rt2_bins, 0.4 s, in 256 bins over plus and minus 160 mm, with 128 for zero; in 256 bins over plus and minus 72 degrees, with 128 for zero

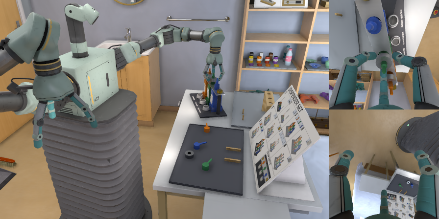R 278 -418 1175, 0 0 -100, 0 100 0, 142, tips 0 -82 147, 71 41 147, -71 41 147. L 465 557 972, 0 0 -100, -71 -70 0, 43, tips 0 29 147, 25 -14 147, -25 -16 147. Base. Camera 764 -868 1537, -35 81 -47, 93 38 -2

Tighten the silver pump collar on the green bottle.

0 128 128 128 128 128 128 0 128 128 128 128 128 128 128 128 128 128 128 129 128 128 163 178 128 128 128 128 127 128 128 128 128 128 128 128
